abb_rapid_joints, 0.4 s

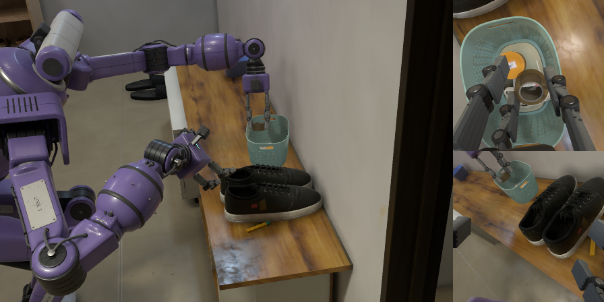R joints 41 76 13 133 85 -47 -143, 616 -134 675, 51 71 -49, 40 -70 -60, 128. L joints 111 61 -49 52 94 -92 -90, 817 248 552, -6 -35 -94, -97 23 -3, 41. Torso joints 59. Camera 510 -1482 1485, 9 86 -51, 99 -15 -7
T_ROB_R: MoveAbsJ [41.3,75.5,12.8,132.9,84.5,-46.6,-143.4], vmax, fine, tool0;
T_ROB_R: g_MoveTo 128.0;
T_ROB_L: MoveAbsJ [110.8,61.2,-48.9,51.7,93.9,-91.8,-89.7], vmax, fine, tool0;
T_ROB_L: g_MoveTo 40.9;
Set_torso [59.2];

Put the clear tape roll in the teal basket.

T_ROB_R: MoveAbsJ [42.0,84.9,13.4,133.1,81.2,-53.3,-144.1], vmax, fine, tool0;
T_ROB_L: MoveAbsJ [114.6,52.7,-58.2,38.4,80.2,-85.7,-94.5], vmax, fine, tool0;
T_ROB_L: g_MoveTo 35.2;
